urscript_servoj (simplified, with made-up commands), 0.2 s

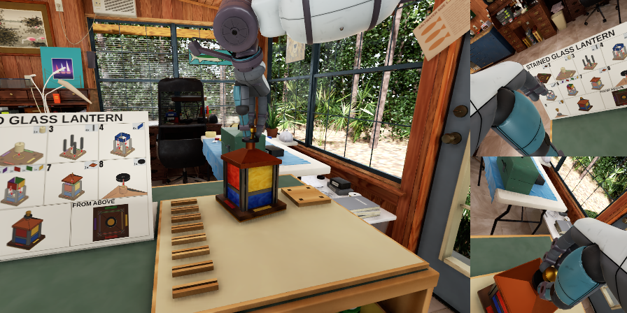R joints -5 138 44 98 87 -87 104, 797 -360 214, 0 0 -100, 47 -88 1, 15, tips 23 41 152, 34 76 154, 8 75 153. L joints 143 45 -69 104 78 -99 55, 740 171 347, 0 0 -100, -100 0 0, 119, tips 22 14 152, 30 -130 154, 6 -130 154. Torso joints 286. Base. Camera 319 20 311, 79 -55 -26, -57 -82 0
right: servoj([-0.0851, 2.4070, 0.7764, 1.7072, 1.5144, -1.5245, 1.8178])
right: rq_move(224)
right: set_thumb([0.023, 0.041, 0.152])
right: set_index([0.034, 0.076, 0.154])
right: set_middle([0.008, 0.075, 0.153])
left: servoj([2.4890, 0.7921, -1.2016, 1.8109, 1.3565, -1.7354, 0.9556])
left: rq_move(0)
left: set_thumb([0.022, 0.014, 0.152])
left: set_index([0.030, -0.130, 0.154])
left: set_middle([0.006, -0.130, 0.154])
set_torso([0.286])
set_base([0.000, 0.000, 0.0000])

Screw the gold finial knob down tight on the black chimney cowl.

right: servoj([-0.0773, 2.3808, 0.7822, 1.7245, 1.5002, -1.4861, 1.7448])
right: rq_move(221)
right: set_thumb([0.023, 0.040, 0.152])
right: set_index([0.033, 0.077, 0.154])
right: set_middle([0.008, 0.076, 0.153])
set_base([0.000, 0.000, -0.0001])
